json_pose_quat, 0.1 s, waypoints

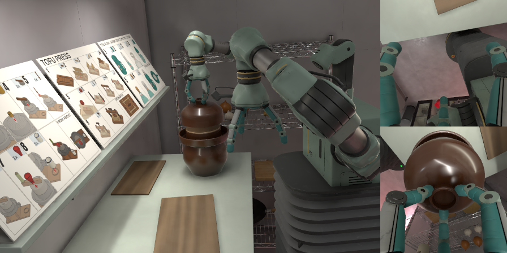R 443 -434 1146, -1 0 -100, 35 -94 0, 41, tips 0 -27 146, 25 15 146, -25 15 146. L 343 199 1182, 0 0 -100, 19 -98 0, 142, tips 0 82 147, 71 -41 147, -71 -41 147. Base. Camera 503 1137 1524, 0 -95 -30, -100 3 -8
{"right": {"position": [0.443, -0.434, 1.146], "rotation": [0.001, 0.984, 0.177, -0.006], "gripper": 0.041, "thumb": [0.000, -0.027, 0.146], "index": [0.025, 0.015, 0.146], "middle": [-0.025, 0.015, 0.146]}, "left": {"position": [0.343, 0.199, 1.182], "rotation": [0.001, -0.996, -0.093, 0.000], "gripper": 0.142, "thumb": [0.000, 0.082, 0.147], "index": [0.071, -0.041, 0.147], "middle": [-0.071, -0.041, 0.147]}, "base": [0.000, 0.000, 0.000]}

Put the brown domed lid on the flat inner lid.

{"right": {"position": [0.443, -0.430, 1.136], "rotation": [0.000, 0.984, 0.179, -0.006], "gripper": 0.026, "thumb": [0.000, 0.001, 0.132], "index": [-0.007, -0.006, 0.125], "middle": [0.007, -0.006, 0.126]}, "left": {"rotation": [0.001, -0.996, -0.088, 0.000]}, "base": [0.000, 0.001, -0.001]}
